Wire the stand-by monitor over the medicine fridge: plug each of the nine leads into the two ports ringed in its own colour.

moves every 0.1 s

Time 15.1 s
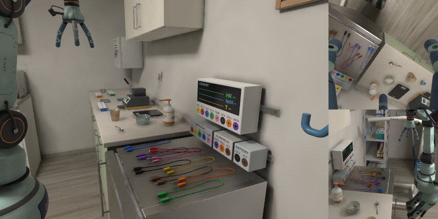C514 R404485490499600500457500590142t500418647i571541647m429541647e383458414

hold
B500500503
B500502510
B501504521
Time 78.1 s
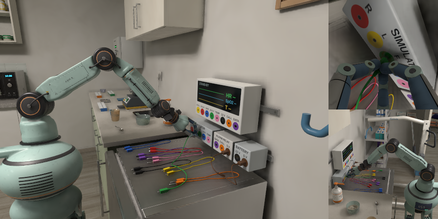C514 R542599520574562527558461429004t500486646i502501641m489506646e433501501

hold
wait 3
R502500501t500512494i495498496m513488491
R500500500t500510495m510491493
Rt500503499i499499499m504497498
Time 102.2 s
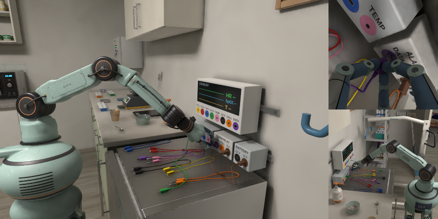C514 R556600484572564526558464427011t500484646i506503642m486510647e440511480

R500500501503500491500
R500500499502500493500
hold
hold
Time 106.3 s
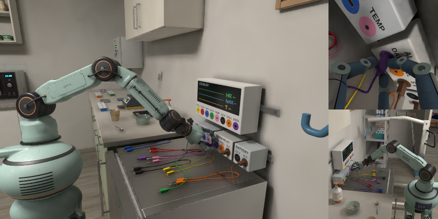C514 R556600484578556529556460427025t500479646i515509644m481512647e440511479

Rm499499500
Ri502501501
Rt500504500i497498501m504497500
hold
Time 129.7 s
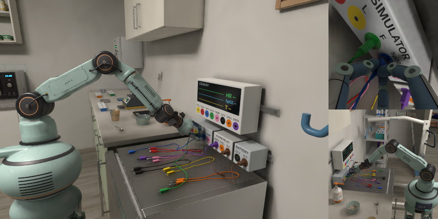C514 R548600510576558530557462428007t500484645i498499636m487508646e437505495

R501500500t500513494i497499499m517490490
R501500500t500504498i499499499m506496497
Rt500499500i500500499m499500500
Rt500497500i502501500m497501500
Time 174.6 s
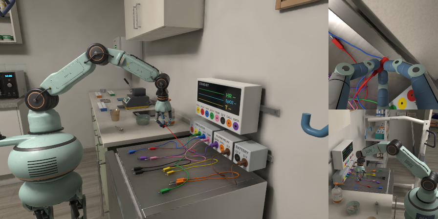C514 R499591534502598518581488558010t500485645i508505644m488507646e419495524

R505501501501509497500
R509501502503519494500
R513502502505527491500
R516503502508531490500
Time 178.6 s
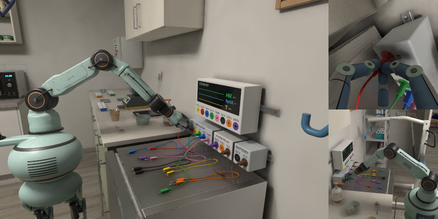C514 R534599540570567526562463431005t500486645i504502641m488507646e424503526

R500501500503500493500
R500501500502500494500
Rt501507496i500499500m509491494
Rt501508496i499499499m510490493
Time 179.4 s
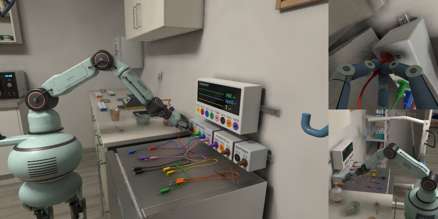C514 R534599540574561528559460429004t500486645i503501640m489507646e424503526

R502500499
R502500500
R502500501
R502501502
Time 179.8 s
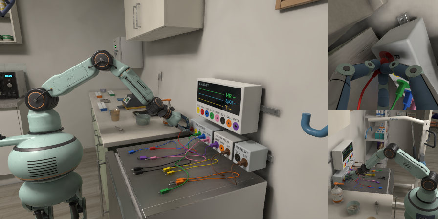C514 R534599540574561528559460429004t500486645i503501640m489507646e424503526

R502501503
hold
R503500501
hold
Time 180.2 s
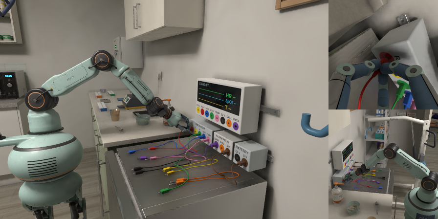C514 R534599540574561528559460429004t500486645i503501640m489507646e424503526

R503501501
R503501501
Rt500509496i500500501m510490494
hold
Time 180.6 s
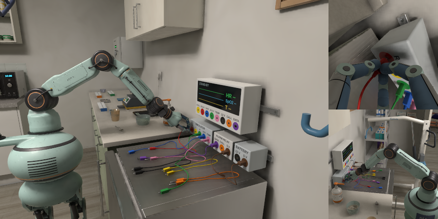C514 R535599540574561528559460429004t500486645i503501640m489507646e424503526

hold
R501501500t500512494i496498498m514487491
R500500500t500510495m511490493
Rt500503499i499499499m504497498
Rt500499500i501501500m499501500
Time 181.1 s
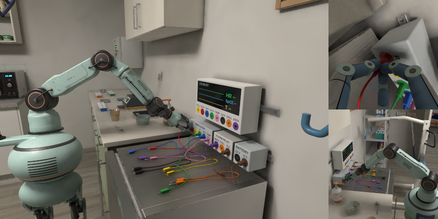C514 R534599540574561528559460429004t500486645i502501641m488507646e424503526

Rt500497500i503502500m497502500
Rt500497500i504502501
hold
Rm499500500
Ri506504502m498501500
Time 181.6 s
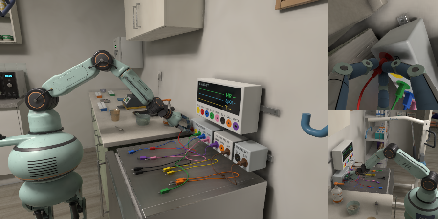C514 R535599540574561528559460429011t500482646i506503641m486509646e424503526

R499501500500500499500t500499501i508505504
R496503499502500496500i509505504m498501501
R494505498504500491500t500499501i506504503
R492506497506499487500i504503502
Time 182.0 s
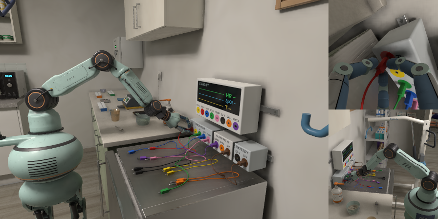C514 R533600540578555530556459428020t500481646i514508645m484510647e424504526

R490507496506499485500t500499500
R489508495506500485500
R491506496505500487500
R494505498503500492500i501500500
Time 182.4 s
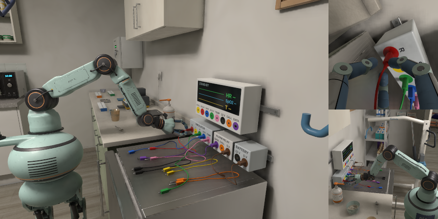C514 R529603538587535534547454425022t500481646i516510646m484510647e427509524

hold
R500500500
Rt500505500i496498500m505497500
hold
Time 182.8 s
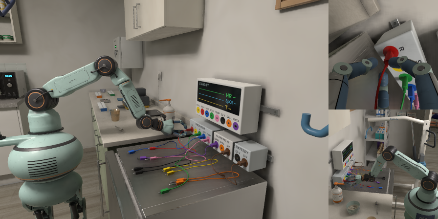C514 R529603538588532534546453425021t500481646i516509646m484509647e428510524

Rt500505500i496498500
Rt500505500i496498500m505497499
Rt500505500i496498500
Rt500502500i498499500m501499500
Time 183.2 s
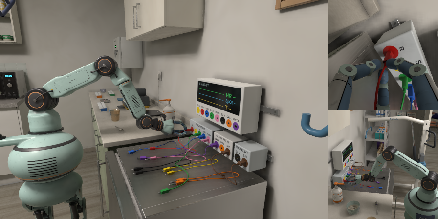C514 R529603538588532534546453425009t500488647i512507647m490506647e428510524

Rt500504498i494497497m506496497
Rt500501500i499499500m501500500
Rt500506497i493495496m507496496
R501498500t500504498i494496497
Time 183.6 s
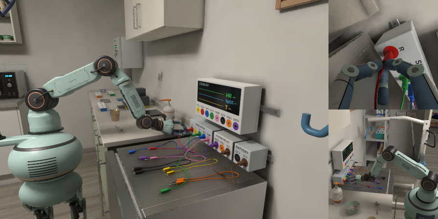C514 R529603538588532534546453425004t500490646i510506646m492505646e428510524

R502495501
R503496501
R505499502
R507500503i494497497
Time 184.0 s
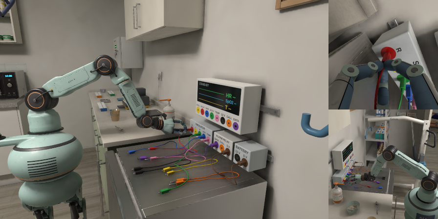C514 R529602538588533534546453424002t500492645i508504645m492504645e427509524

R508500504t500504499i493497497m507497497
R509500504t500505498i492496496m508496496
R509501504t500506497i491496495m509495495
Rt500507497i491495495m510495495
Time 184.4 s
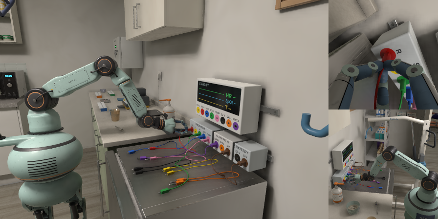C514 R531602539588533534546454424001t500491645i508504645m492504645e428510524

Rt500508496i490495494m511495494
Rt500509496i489494493m512494493
Ri488494493m513493493
Rt500510495i487493492m514493492
Rt500511494i486493491m515492490
Rt500512494i485492491m516492490
R503500502t500513493i484492489m517491489
R500500500500500500500t500512494i485492490
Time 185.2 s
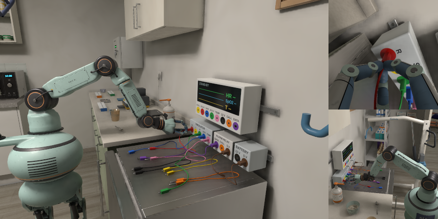C514 R531602539588533534546454424001t500492645i507504645m492504645e428510524

Rt500507496i490495493m511495493
Rt500496500i502502499m499501499
Rt500488502i510506502m491506502
Rt500487502i511507502m489507502
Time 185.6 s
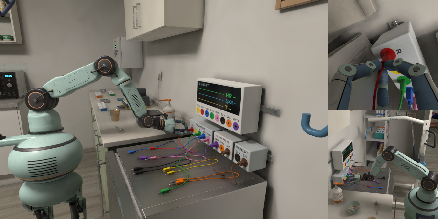C514 R531602539588533534546454424011t500485646i512506645m489506645e428510524

Rt500489501i510506502m489508502
Rt500496500i505503501m495503501
hold
R499499499
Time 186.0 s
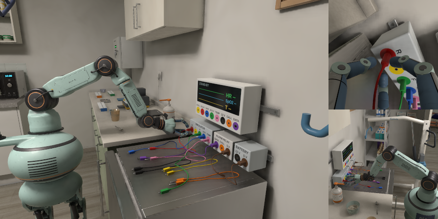C514 R531602539588533534546454424027t500478646i519510646m481511647e428510524

R496492498
R492485497499500501500i499500500
R482480493495499504500
R473479489489497506500
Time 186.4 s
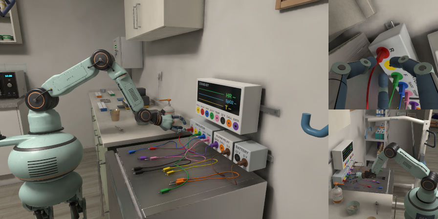C514 R527596537587536533548452426027t500478646i518511646m481511647e424502524

R470484486480493507500
R471490486472489508500
R475494486468485509500
R477496488468483509500
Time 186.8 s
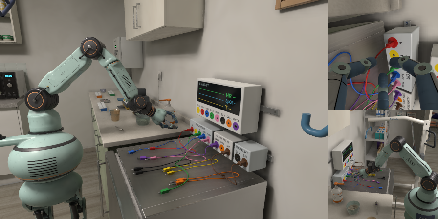C514 R513592530575560528566435462027t500478646i518510646m481511647e413488522

R480497488472483509500
R484498490476484509500
R487499491479485508500
R488499493483486506500
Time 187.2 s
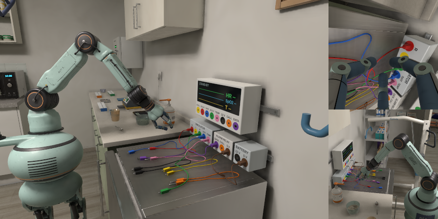C514 R505591526562576521577437502027t500478646i518510646m481511647e407482522

R489499494486487506500
R490500494487487506500
R490501494486487507500
R489501493486485507500
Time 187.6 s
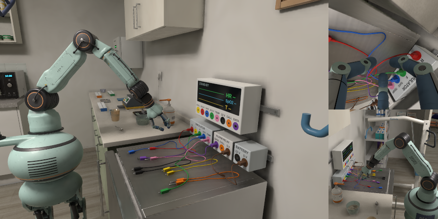C514 R501591523551585516579447530027t500478646i518510646m481511647e405480522

R487500492485482509500
R484500491483479511500
R483501489482475512500
R482501488482473514500
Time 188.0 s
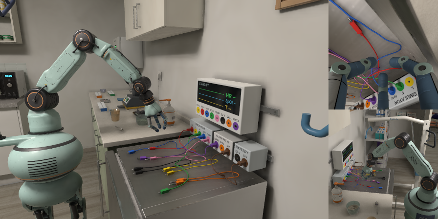C514 R493591519532594508569471566027t500478646i518510646m481511647e405480522

R482501487484472515500
R481502488485471516500
R481502488487469518500
R481503489489470519500
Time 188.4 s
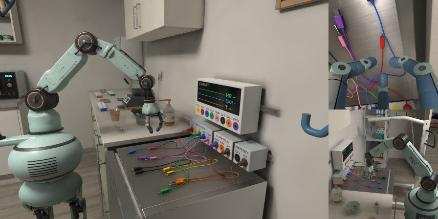C514 R484592513506600497535501594027t500478646i518510646m481511647e407482523

R481503489491471519500
R482504489493471519500
R484503490496474518500
R486504492498479516500
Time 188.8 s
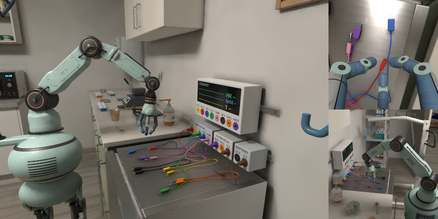C514 R477593509485598487497513599027t500478646i518510646m481511647e412487523

R487504492499481516500
R486504492499479517500
R484506491501477520500
R482507490502475523500
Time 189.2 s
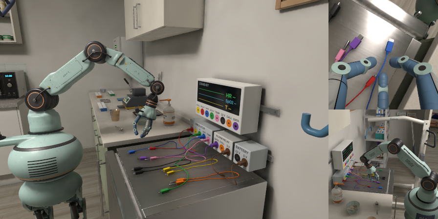C514 R470595505466592479463508593027t500478646i518510646m481511647e417493523

R482510489504474525500
R483512489506475526500
R486517491507478524500
R489522494507482521500
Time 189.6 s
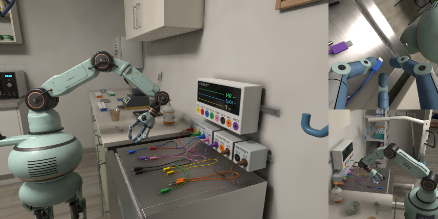C514 R461601500442575468432477570027t500478646i518510646m481511647e425504523

R494525497506487517500
R498525500504491512500
R500516500502495506500
hold
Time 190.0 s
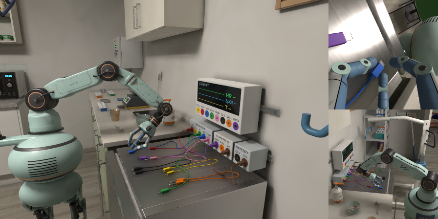C514 R460609499435568465429463560027t500478646i518510646m481511647e431516524

hold
hold
hold
R498506506500497499500t500499500i502501500m499501500
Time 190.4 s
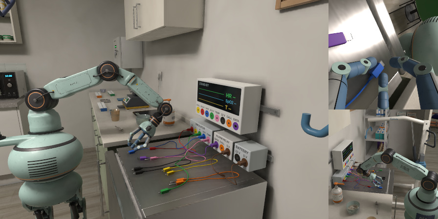C514 R460609500436568465429463559027t500478646i518510646m481511647e431516524

R495511511500495499500
R496513509500496499500
R499514504t500505500i496498500m505497500
R500510501t500505500i496498500
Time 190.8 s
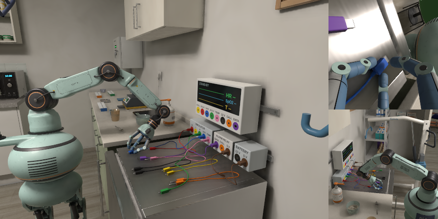C514 R459615503438569462425464556025t500480646i518511647m482510647e431517527

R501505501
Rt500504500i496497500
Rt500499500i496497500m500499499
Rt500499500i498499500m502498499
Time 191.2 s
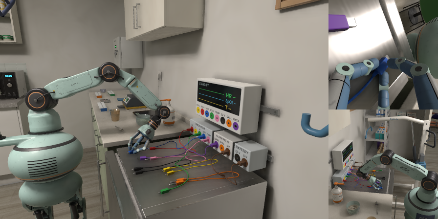C514 R459615503438569462425464556019t500483646i514508647m484510647e431518528

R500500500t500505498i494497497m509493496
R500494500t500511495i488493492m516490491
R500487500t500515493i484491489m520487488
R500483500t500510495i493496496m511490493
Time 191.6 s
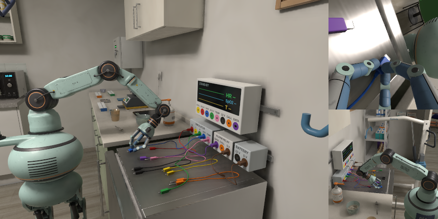C514 R459611503438569462425464556008t500484646i504502640m489511646e430516527

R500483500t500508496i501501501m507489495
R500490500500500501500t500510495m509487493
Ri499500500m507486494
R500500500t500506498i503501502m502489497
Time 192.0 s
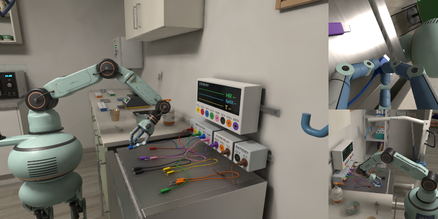C514 R459608503438568462425463556008t500484646i504503641m490510646e429513527

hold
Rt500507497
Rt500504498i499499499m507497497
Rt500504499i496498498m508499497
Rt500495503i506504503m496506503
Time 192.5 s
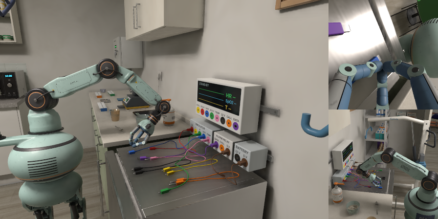C514 R459608503438568462426463556000t500491644i507503643m493502643e429513527

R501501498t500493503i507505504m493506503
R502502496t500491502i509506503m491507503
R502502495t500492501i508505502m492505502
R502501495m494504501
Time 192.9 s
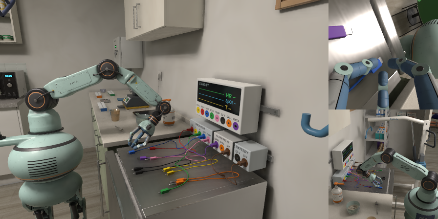C514 R460609501438568462426463556021t500481646i516509646m484509646e429514527

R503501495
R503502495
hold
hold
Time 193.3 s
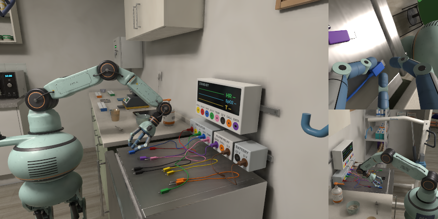C514 R461609500438568462426463556026t500479647i518511647m482511647e430515525

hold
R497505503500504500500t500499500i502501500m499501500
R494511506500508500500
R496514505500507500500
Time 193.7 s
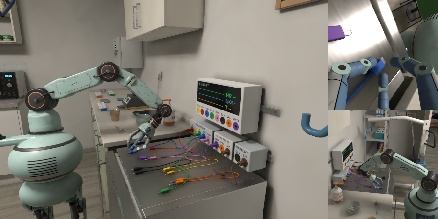C514 R459612501435568466430464561028t500478647i519511647m481511647e431517525

R499513502t500505500i496497500m505497500
R500509501m505497500
R501504501t500505500
R501502501t500499500i495497500m501499500
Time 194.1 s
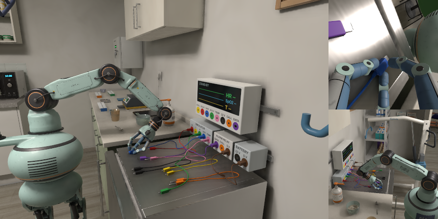C514 R459615502435568467431464562020t500483646i516509647m484510647e432520525

Rt500502499i496498498m505496497
Rt500508496i489494494m512491493
Rt500513494i484491490m518488489
Rt500514493i486492490m518487488
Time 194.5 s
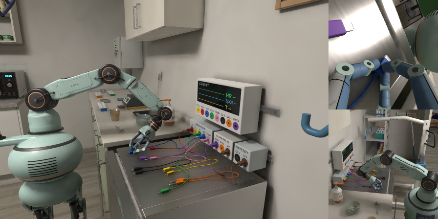C514 R460615502435568467431464562009t500485645i505503641m488511646e432520525

Rt500509496i497498498m509489494
R500499500i500500501
R500493500i501501502m509488493
R500486500m509487493
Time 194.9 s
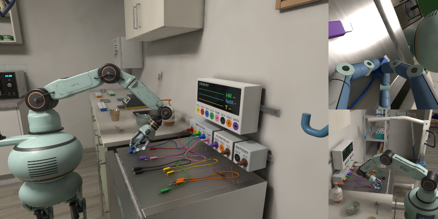C514 R459613502435568467431463562009t500485646i505503641m488511646e432519525

R500483500
R500484500i499500499m509487493
R500490500
Rm508486493
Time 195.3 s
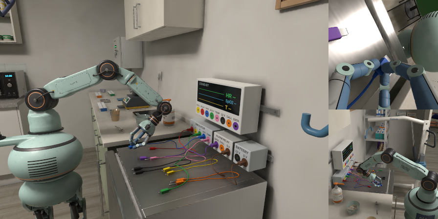C514 R459608502435568467430464562009t500484646i505503641m487510646e430515525

hold
R500500500
Rt500510495i499499499
Rt500507497i503501502m504490496
R500498500500501499500
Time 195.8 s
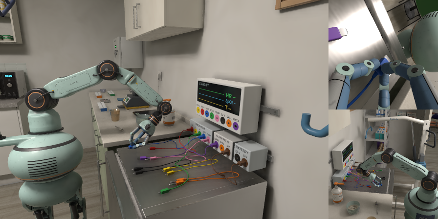C514 R459608502435568467431464562009t500484646i504503641m487510646e430515525

R500486500497505495500
R502474499494509489500
R509470499492516483500
R517472500490522478500
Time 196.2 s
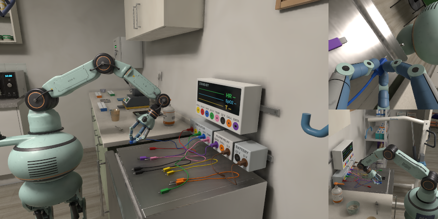C514 R461599502442576470436479574011t500484646i507504643m485509646e425505524

R522477500490524477500
R524481499492525477500i499500499m507490495
R524483499494527478500i500501500m506491496
R523485499495527480500
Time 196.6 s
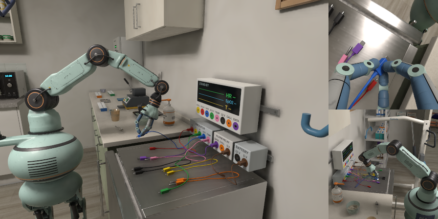C514 R472591502460589479467508594011t500484646i506504642m485509646e420496521

R519489500497521484500t500508496i499499499m508489495
R516491500498518487500t500507497i501500500m506491496
R517491500499520486500
R520489500500524484500
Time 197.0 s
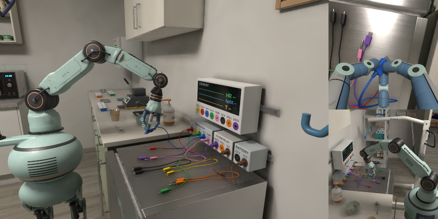C514 R480587502473595485497515599011t500484646i506504642m485509646e417492519

R522487499501527483500
R525487499502530483500
R525487500504531483500i499499500m507490496
R525487500506531483500t500508496i497498499m509488494
